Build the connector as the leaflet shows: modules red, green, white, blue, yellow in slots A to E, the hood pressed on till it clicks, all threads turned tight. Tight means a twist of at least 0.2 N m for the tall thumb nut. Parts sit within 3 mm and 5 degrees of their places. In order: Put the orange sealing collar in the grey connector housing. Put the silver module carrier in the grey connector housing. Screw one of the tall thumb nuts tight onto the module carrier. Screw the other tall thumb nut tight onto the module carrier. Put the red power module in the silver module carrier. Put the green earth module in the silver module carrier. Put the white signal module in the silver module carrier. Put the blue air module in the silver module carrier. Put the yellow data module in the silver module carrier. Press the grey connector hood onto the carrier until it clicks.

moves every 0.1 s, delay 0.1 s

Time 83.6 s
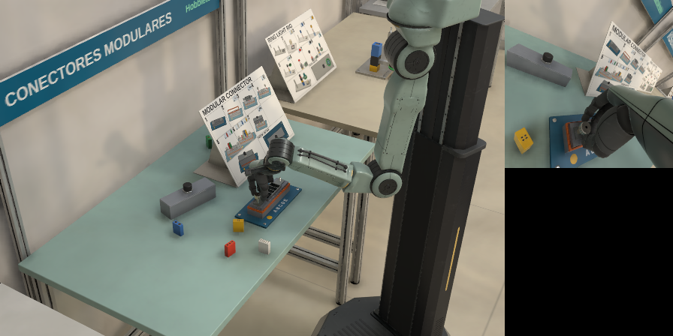C533 R504816686499600501469499595016t515537647i532579650m508566646r487551568e598790668

R499501499499499499500t503496501i499500500m500510502r500499507
Rt500500501m500500501r500499506
Rr500499504
R501500500500496500500m500497500r500499502
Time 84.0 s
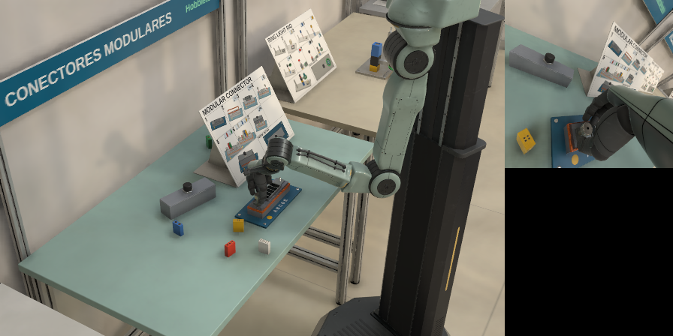C533 R503816685500600500468500595034t520530649i531582650m508584650r487549577e597789668

R500500500500491500500
R500500500500487500500
R501500500500484500500
R501500501500482500500
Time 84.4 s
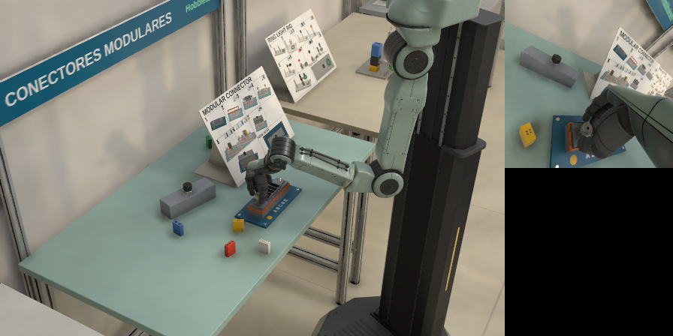C533 R503816685500600500456500590031t519531649i531581650m508581650r487548579e600790669

R500500500500482501500
R500500500500482501500
R500500500500482501500
R500500500500482500500
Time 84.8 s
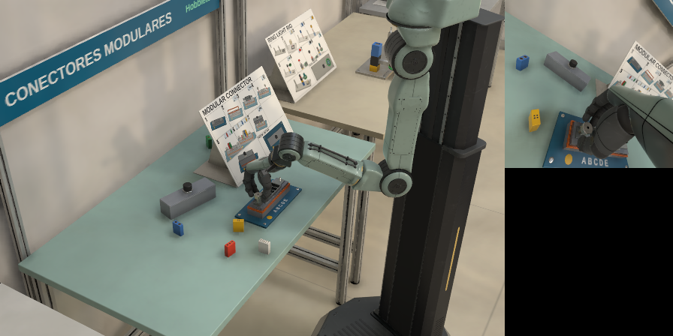C533 R503816686500600500433500575031t519531649i531581650m508581650r487548579e607790669

R500500500500482500500
R500500500500482501500
R500500500500483501500
R500499500500483500500
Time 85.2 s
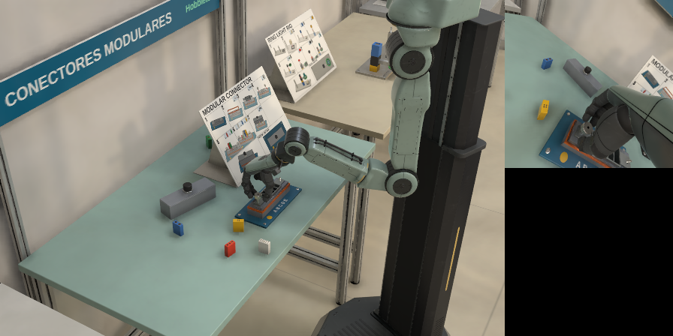C533 R503816686500600500415500553031t519531649i531581650m508581650r487548579e611790669

R500500500500483500500
R500500500500487500500
R500500500499491500500
R500500501499495501500
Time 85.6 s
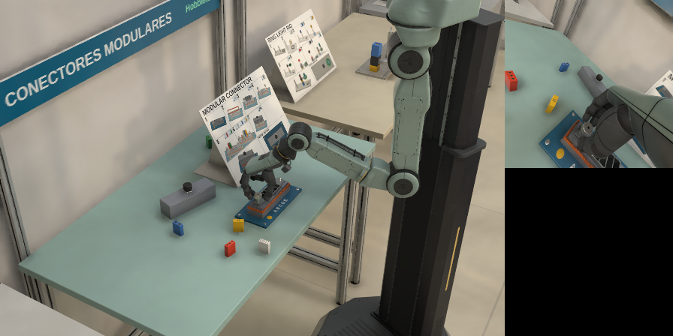C533 R503816685500600500405500531031t519531649i531581650m508581650r487548579e613790668

R500500501500498501500
R501500500
hold
Rt500503500i500497500m500498500
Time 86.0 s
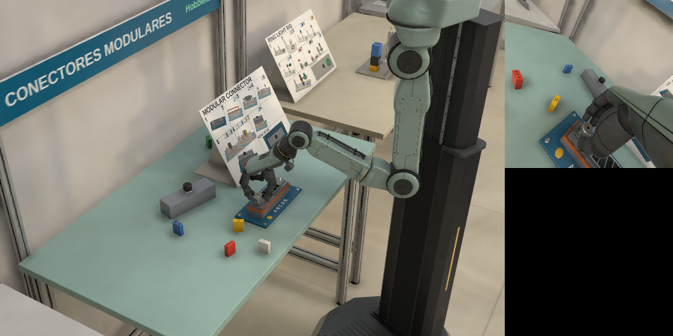C533 R503816686499600500403499526031t519531649i531581650m508581650r487548579e613790668

Rt500506500i500494500m500495500
R500500500500500499500t500506500i500494500m500495500
Rt500506500i500494500m500495500
Rt500506500i500499500m500495500
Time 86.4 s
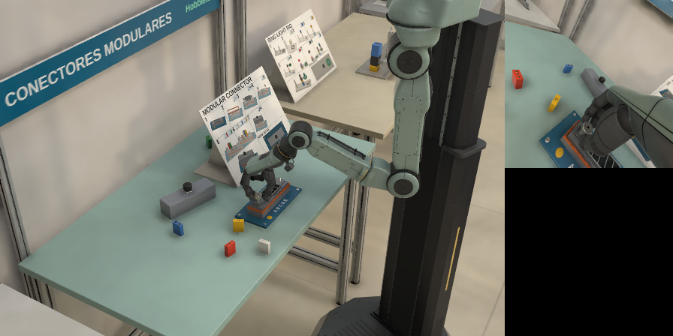C533 R503816686500600500403500526022t520536649i531577651m508577650r487548579e613790668

Rt500501499i500499499m500495500
Rt500507498i499494498m500498499
Rt502520494i498487497m499492496r500500498
R500500500500501500500t503528490i498483495m499488494r500500496
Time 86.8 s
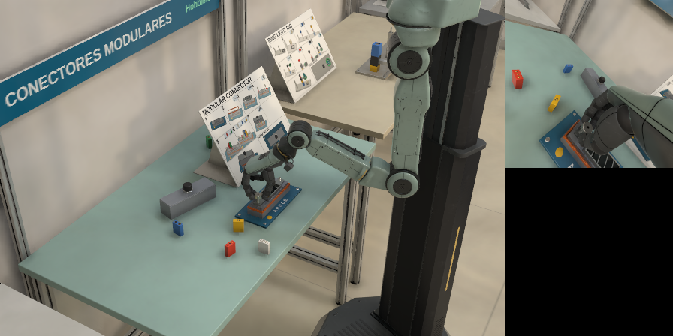C533 R503816686500600500403500526017t519538649i531575650m508574650r487548579e613790668

R500500500500507500500
R500500500500514500500t503528490r500500496
R500500500500518500500t504529489i496483494m499488495r500500497
R500500500500518500500t505531488i496482494m499487494r500500497
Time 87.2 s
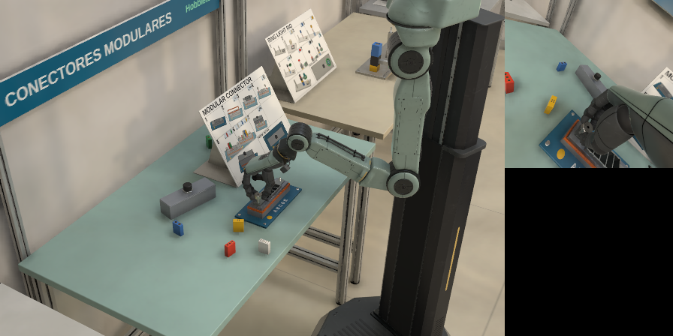C533 R503816686500600500408500540014t518540649i532574650m508573649r487548574e613790668

R500500500500518500500t507535486i496481493m499485493r500501497
R500500501500518500500t508535485r500501497
R500499501500518500500r500501497
R500499501501518500500t511535485i495481493m500485493r500501497
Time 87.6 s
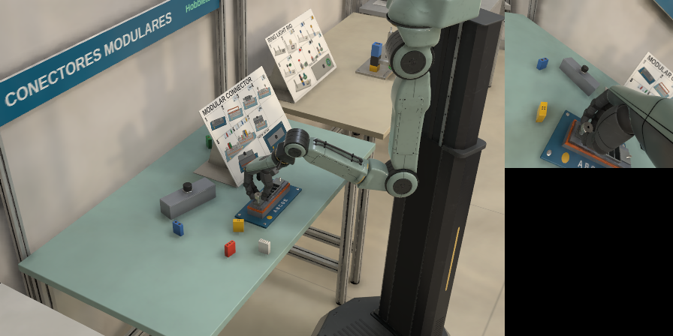C533 R503816685499600499423500564012t515541648i533573650m507572649r487549570e611790669

R499499501501518499500i495481492
R500499501500518499500t513535485r500502499
R500499501500519500500
R501499501500519499500t516535485
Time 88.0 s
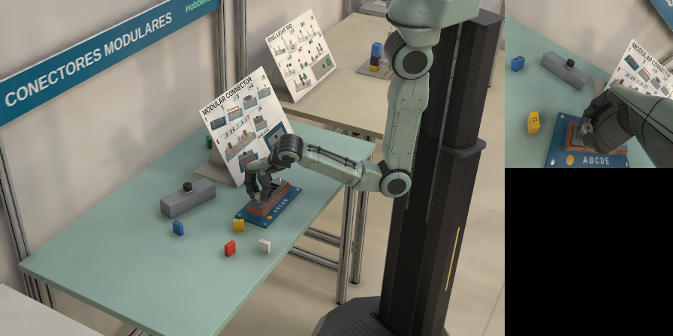C533 R503816685499600500443499582011t512541648i533572650m509572649r487551568e605790669

R500499500499518499500
R498499499500517500500t517535485i495479492m499490496
R498499500500511500500
hold
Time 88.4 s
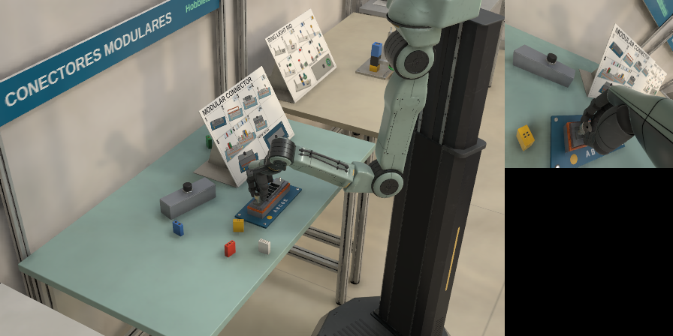C533 R504816686499600501466499594008t512543647i533573650m508568648r487552568e599790668

R498499500500501499500t520535485i494478492m499490495
hold
Rt521535484i494477491m499491495
Rt516528489i495481493m500494497
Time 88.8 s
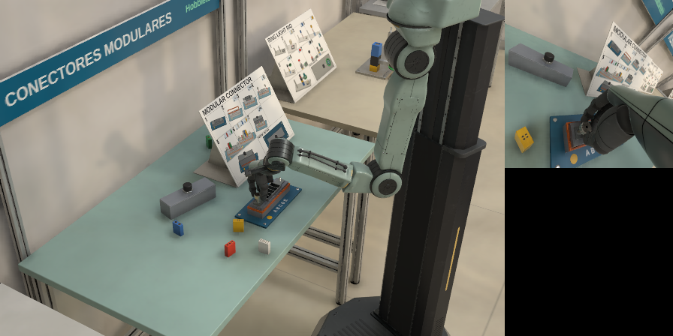C533 R504816686500600501468499595006t513543648i532574651m507563646r487552568e598790668

R496500499t506511497i498492497m500503501
R496501499499500500500t498499500i501499500m500506503
Ri501499500m500506503
Rt500499500i500499500m500505503
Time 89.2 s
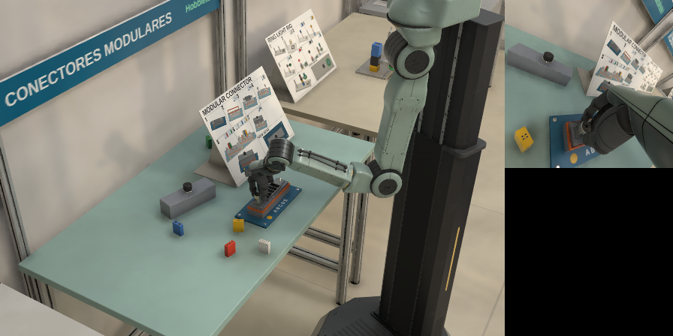C533 R504816686500600500468500595009t512542648i533575651m507564646r487552568e598789668

Rt501499500i500500499m501504501
R498499499t501498500i500502499m501504500
R499488501500500501500t504493500i499506499m501509500r500499503
R501475505500501502500t507489500i499508499m500514501r500497507
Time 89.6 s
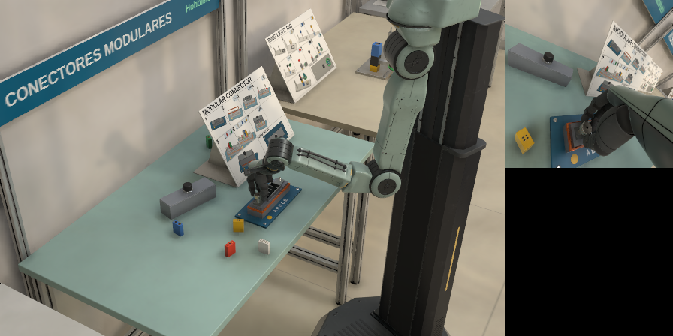C533 R504816686500600500468500595016t511539648i533576650m508571648r487552568e597789668

R506471518502504505500t509486500i499508500m500515502r500497508
R511474532504507509500t505490500i499507500r500499506
R515485542504509511500t501496501i499504500r500500505
R517495548504511512500t500500501r500500503
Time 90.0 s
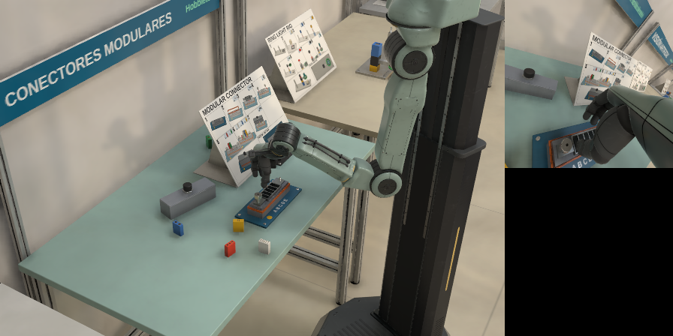C533 R506804696489599504476494597043t520525648i531586650m508586650r487549577e598790669

R516502551504512510500
R514505551504512507500
R513508551503512504500r500500501
R513508552501512502500
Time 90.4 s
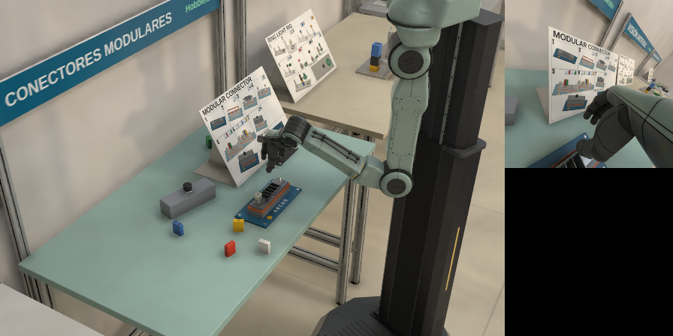C533 R512805719478597511495488599043t519525649i531587650m508587650r487549579e608790669

R512509552499512500500
R512510552498512498500
R511511552497512495500
R511511553495512493500
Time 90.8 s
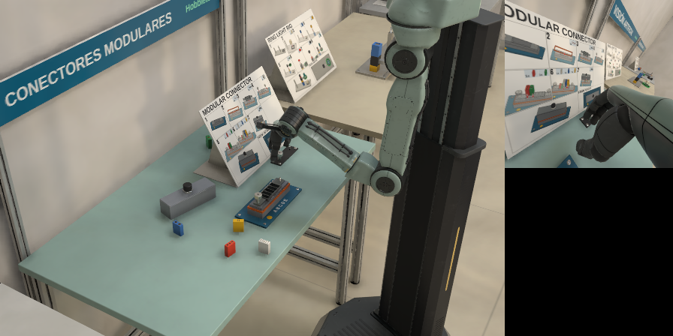C533 R518809742481598511513491599043t520525649i531587650m508587650r487549580e603790670

R510511550493512491500
R509512546493511489500
R506513535494509491500
R504514523496506494500
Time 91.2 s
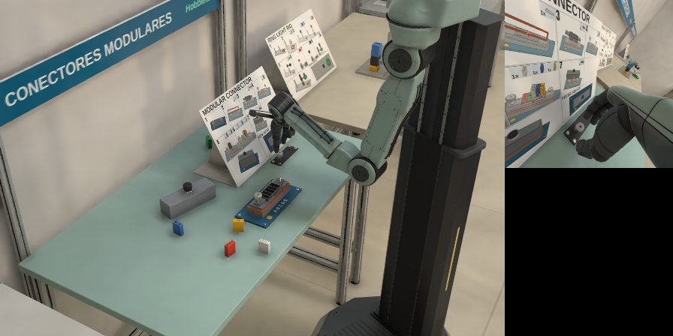C533 R523814762496600503528499596043t520525649i531587650m508587650r487549580e588788682

R502510511498503496500
hold
R500500500
hold
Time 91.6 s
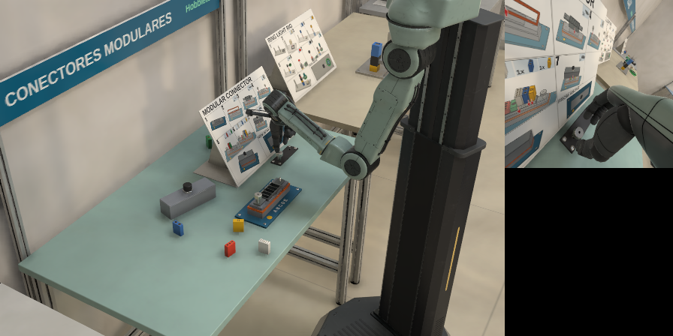C533 R523818766500600499532501595043t520525649i531587650m508587650r487549580e583786687

hold
hold
R501512500t500504500i500497500m500497500
R501524500t500506500i500495500m500495500
R501524500
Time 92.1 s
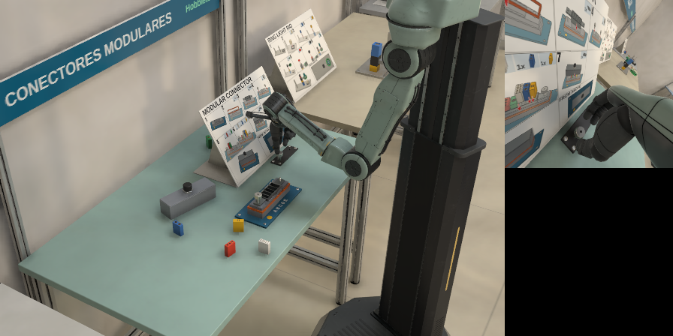C533 R524821766500600499532500595039t520527649i531586650m508585650r487549580e583786686

R500517501t500505500i500496500m500495500
R500509500501500501500t500504500i500496500m500495500
Rt500505500i500496500m500495500
Rt500505500i500495500m500495500
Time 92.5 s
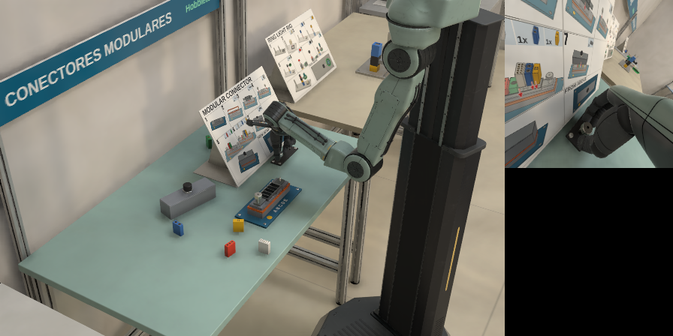C533 R524828767500600500532500595027t520533649i531580650m508579650r487549580e585787685

Rt500505500i500495500m500495500
Rt500505500i500495500m500495500
Rt499500500i499500500m500495500
Rt500504498i499499499m500499499r500500499
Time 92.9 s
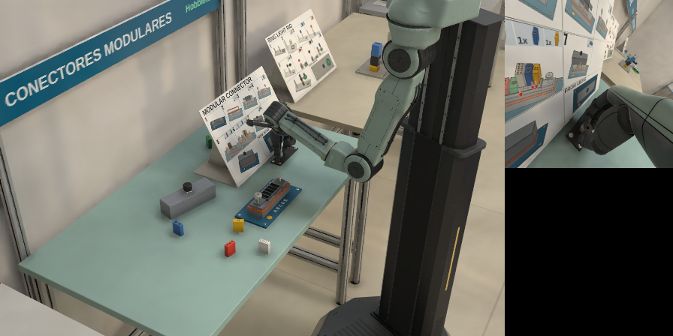C533 R524827767500600500532500595018t520537649i531575650m508574650r487549580e585787685

Rt501509497i499497499m500498498r500500497
Rt501510497i500496499r500500496
Rt500508498m500497499r500500496
Rr500500497
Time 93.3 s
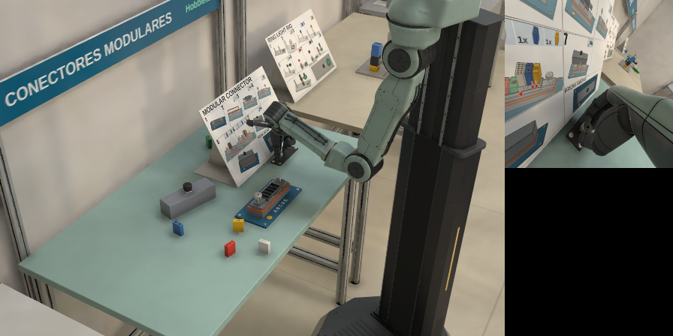C533 R524828767500600500532500595017t520539648i531576650m508574650r487549576e585787685

R500497500i499495499m500496499r500500497
R500494500m500496498r500500497
R500491500r500501497
R500488500t501508498r500501497
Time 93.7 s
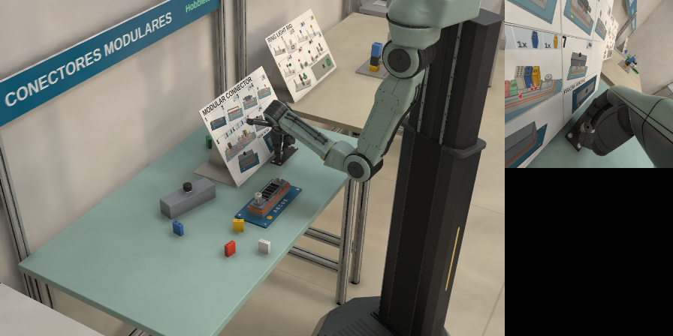C533 R524826766500600500532500595017t520539648i531576650m508574650r487549572e585787685

R500479499500499500500r500501497
R501472496501497501500t501509498r500501497
R502473490504492504500m500496499
R503479483507487505500t501510497i499494498m500495498r500501498
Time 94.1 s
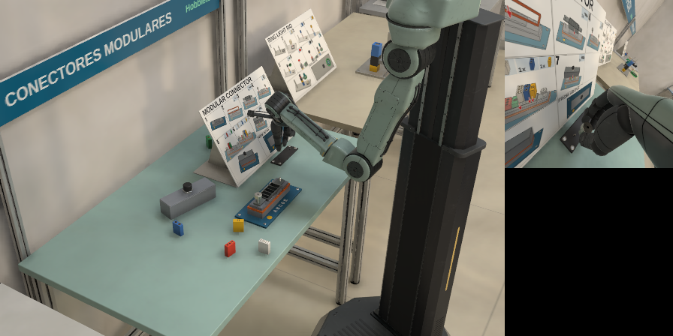C533 R524816765498600502529499596017t520539648i531576650m508574649r487550569e585786685

R503488479508485505500
R502495478507484505500
R501498478507483505500
R502497478507483504500
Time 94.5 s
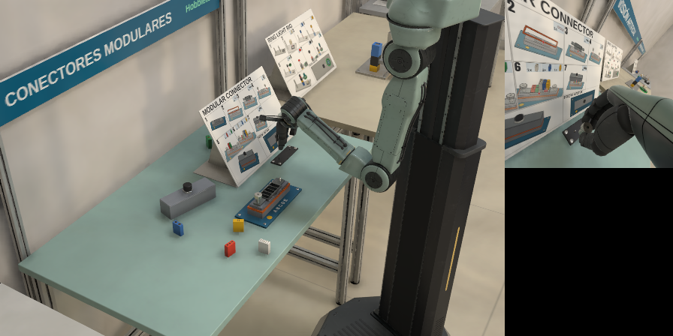C533 R524811757489599512506489599016t520539648i531575650m508573649r487551567e597789675

R502496476506483502500
R501495475505483501500
R500494474504482500500
R500494475503482498500
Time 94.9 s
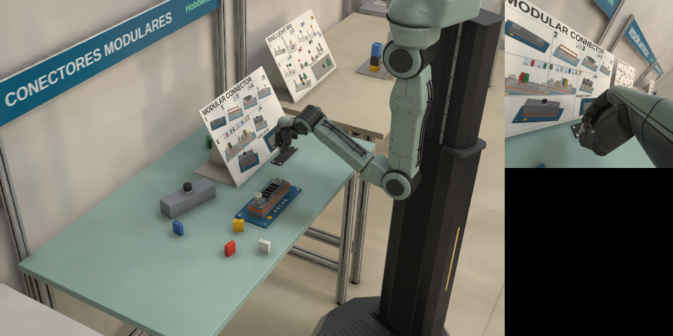C533 R525809746483597517480480596016t520539648i531575650m508573649r487551567e611790666

R500494475502482497500
R499494475501482496500
R498493476500483495500
R498494477499483495500
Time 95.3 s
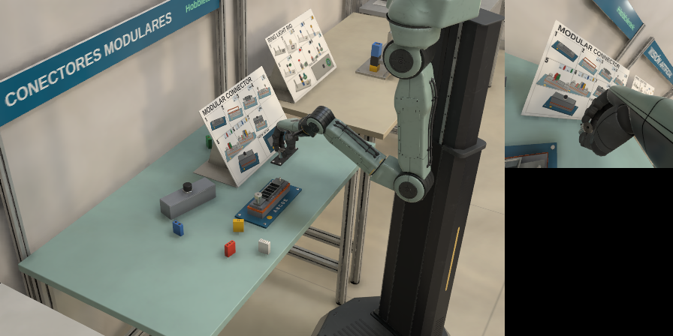C533 R525806735484597515454479586016t520539648i531575650m508573649r487551567e620788661

R497495478497483494500
R497495479497483493500
R497495481496483493500
R496497482495483493500
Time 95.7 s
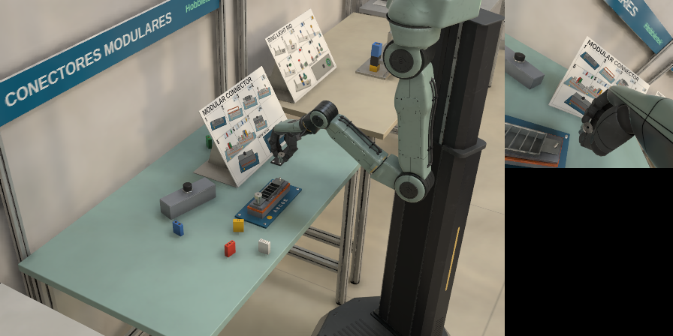C533 R524804725490599510431486571016t520539648i531575650m508573649r487551567e620788660

R496502482495484493500
R496508484495485493500
R497516489495490495500
R499520494497495498500
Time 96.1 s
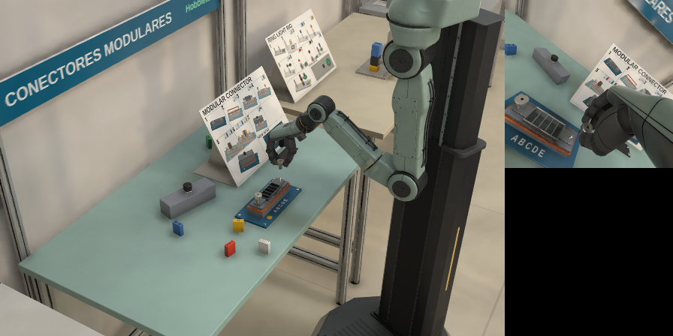C533 R522806717499600502416498554016t520539648i531575650m508573649r487551567e615789663

R500514498
hold
R500501500
hold
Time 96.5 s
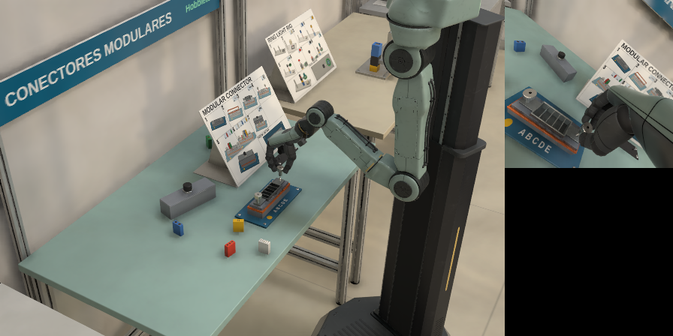C533 R522810716500600500414500552016t520539648i531575650m508573649r487551567e616789662

R500500500
hold
R501501500499500500500
R501503501
R500505502499500500500
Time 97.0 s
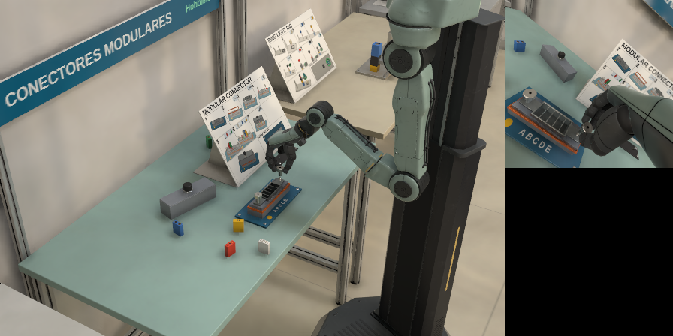C533 R522811716500600499414500552016t520539648i531575650m508573649r487551567e616789662

R500505501
R500505500
R500506500
R500506500
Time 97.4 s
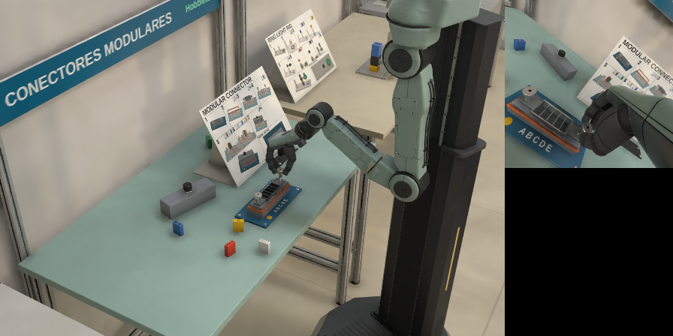C533 R522813717500600499414501552016t520539648i531575650m508573649r487551567e617789662

R500505500
R500504499
hold
hold
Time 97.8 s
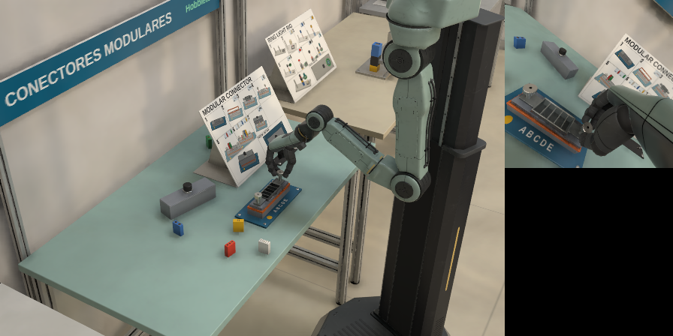C533 R522815717500600499414501552016t520539648i531575650m508574649r487551567e618789661

R498500501t501507499i500496499m499496499
R494500502501500500500t500502500i500498500m500499500
R487500499t500501500i500501500m500501500
R480500496t500502499
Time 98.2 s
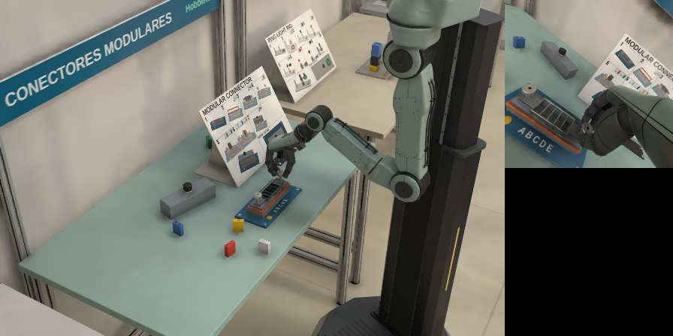C533 R522815717500600499414500552018t519536649i531574650m508572649r487551567e617789662

R477501501t502505498i500503500m500503500
R479500509t502507498i500502500
R488500517t498508498i500504500m500504500
R498499521t495503498i500504500m500505500r500499504
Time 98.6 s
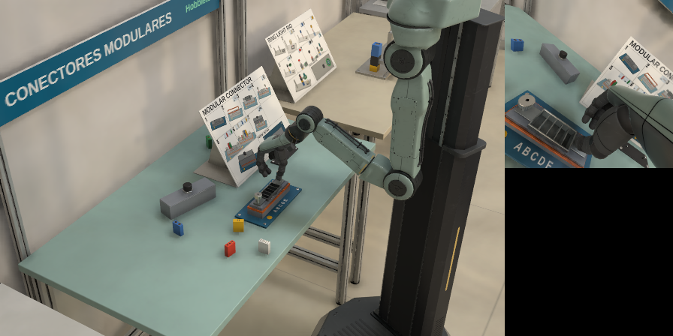C533 R514816717500600499414501552026t524531649i531577650m508575649r487551567e611790666

R509499519501499500500m500505500r500497507
R517500513t491495500r500498509
R520502502t492490502m500501501r500499507
R519502492t495488503r500500505
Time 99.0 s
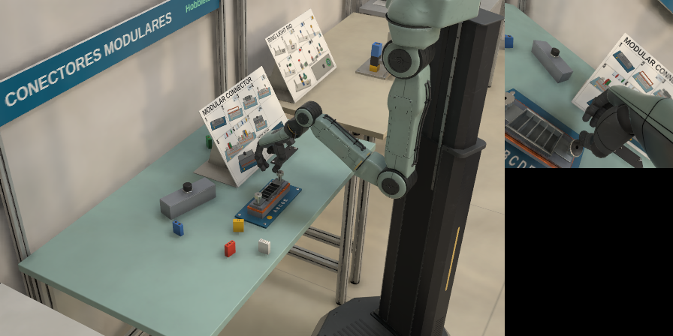C533 R515815724500600500414500551021t520541646i531581650m508581649r487549574e609790667

R511501484t499489502
R501500481t501494501
R492500485t503500501r500500501
R485500491t504503500
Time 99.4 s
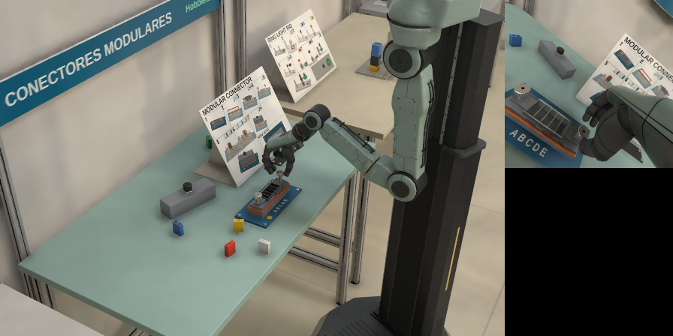C533 R520816719500600500414500551034t515527649i531581650m508581650r487549579e615789663

R482500499t504505500
R482500507t504509499
R489500516t501512498
R497500521t498513498
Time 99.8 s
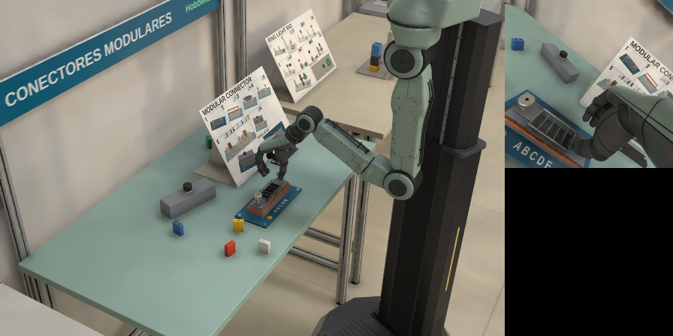C533 R514816717500600500414500551039t523523650i531581650m508581650r487548580e611790666

R508500520t493510498
R517500515t490504499
R521500504t489497500
R519501492t492491502
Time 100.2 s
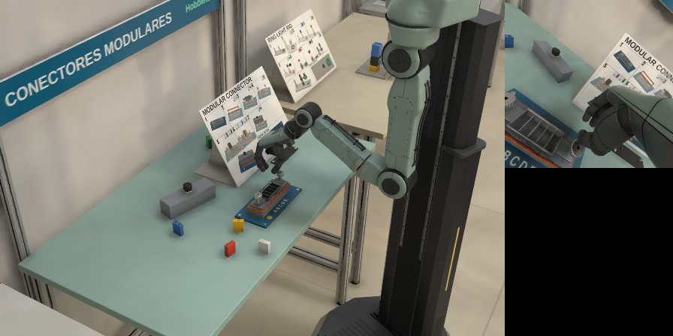C533 R515815724500600500414500552019t523543646i531581650m508581650r487548580e609790667

R512502484t496489502
R502501482t500491502
R492500484t503494501
R485500489t505497501
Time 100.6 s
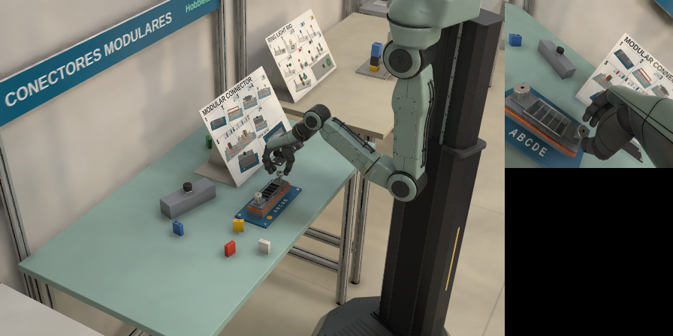C533 R520816719500600500414500551030t513531648i531581650m508581650r487548580e615789663

R482500499t506501500
R482500508t507505500
R488500516t504510499
R496500521t500514498
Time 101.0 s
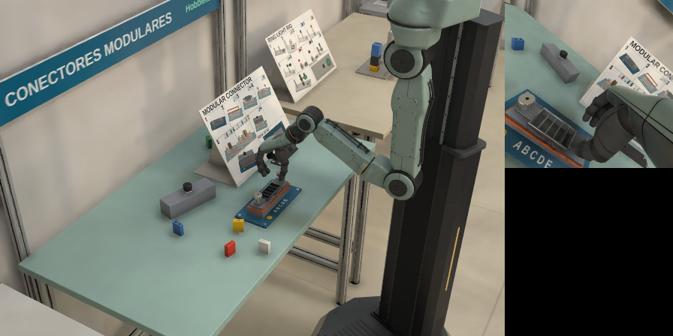C533 R514816717501600500414501551042t521520650i531581650m508581650r487548580e612790666

R506500520t494515498
R516500516t491509498
R522500506t488500500
R522502494t487492502
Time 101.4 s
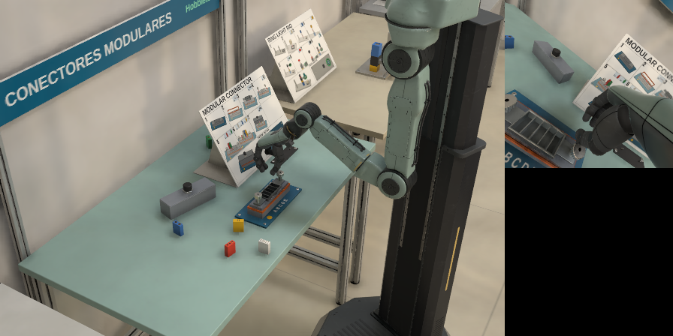C533 R514815723500600500414500552018t528544646i531581650m508581650r487548580e609790667

R514503484t492487503
R503502480t496486503
R492501483t502489502
R484500489t505494501
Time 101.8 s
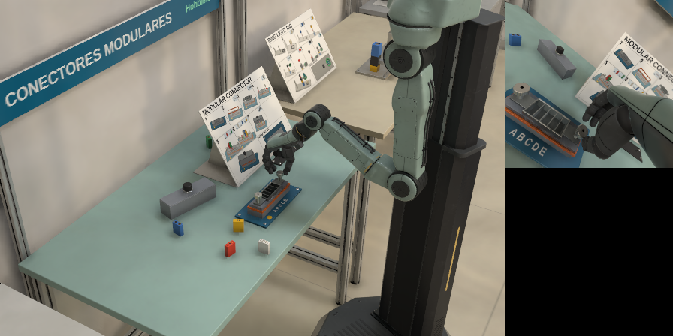C533 R521816719500600500414500551029t511533648i531581650m508581650r487548580e615789663

R482500499t507499501
R482500508t506505500
R488500516t504510499
R496500521t500515498
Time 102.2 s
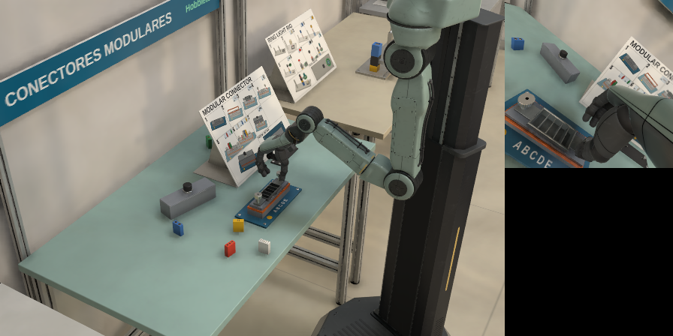C533 R514816717501600500414501551044t520518650i531581650m508581650r487548580e612790666

R507500520t494517498
R515499517t492514498
R522500509t485505498
R523503497t487493501
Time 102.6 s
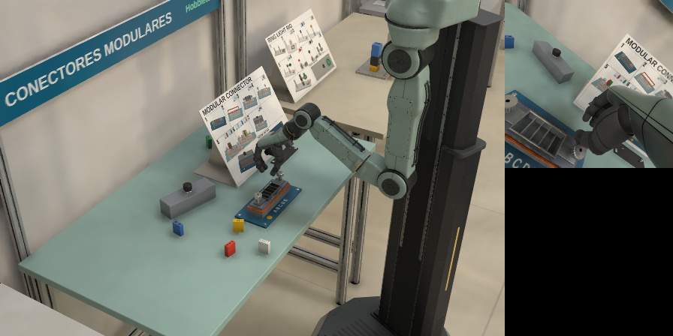C533 R514815723501600500415500552019t528543647i531581650m508581650r487548580e609790667

R515502493t490487502
R505501495t495487503
Rt501493502
Rt504497501
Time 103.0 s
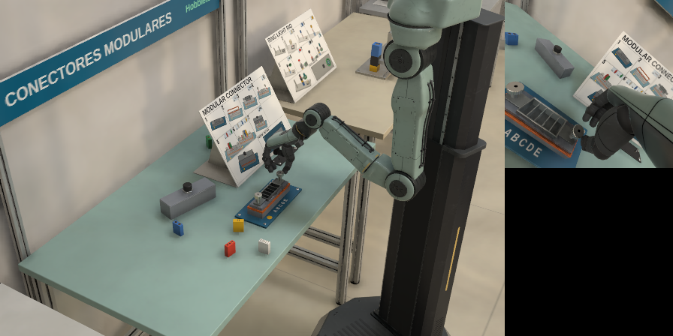C533 R521816722500600500414500551028t514534647i531581650m508581650r487548580e614789663

Rt505500500
hold
Rt503500500
R500500499
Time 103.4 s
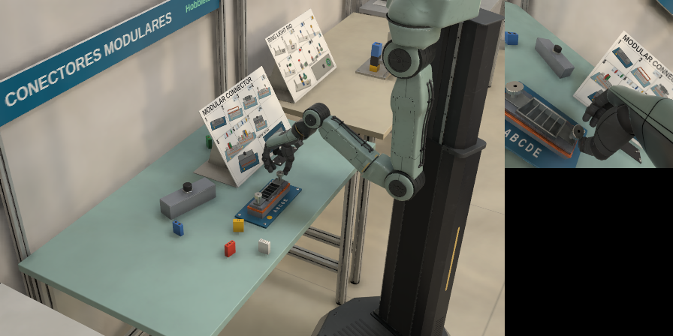C533 R521816722500600500414500551030t518531648i531581650m508581650r487548580e614789663

R500500500
hold
hold
hold
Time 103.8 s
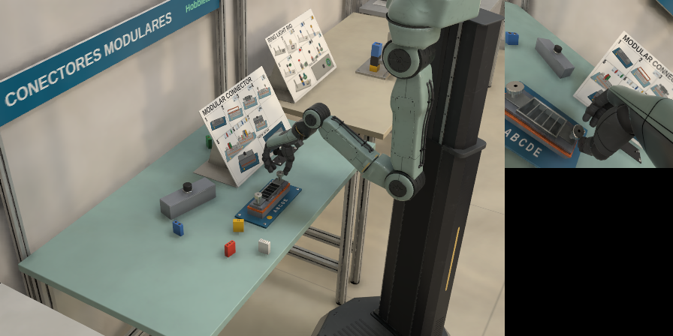C533 R521816722500600500414500551031t519531648i531581650m508581650r487548580e614789663

R500500491t502501501
R498500484
R492500483
R485500489t504503499
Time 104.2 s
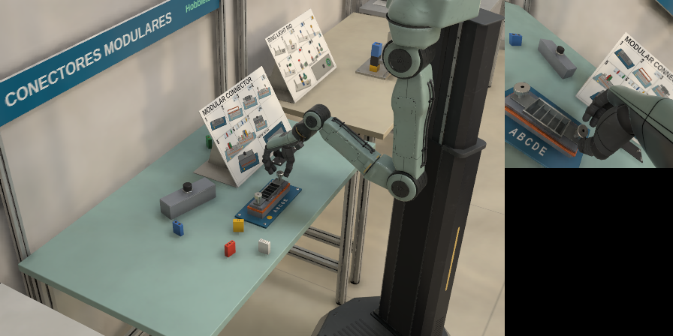C533 R521816719500600500414500551033t518529649i531581650m508581650r487548580e615789663

R481500499t503505499
R481500508t502507499
R489500516t499508499
R498500520t496508498
